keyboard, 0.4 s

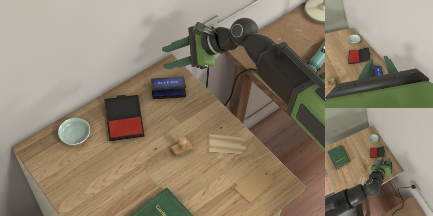R 8 1162 990, -75 63 21, -7 -39 92, 39. Camera 1359, -1 82 57, 100 1 0

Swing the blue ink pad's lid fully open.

> f40
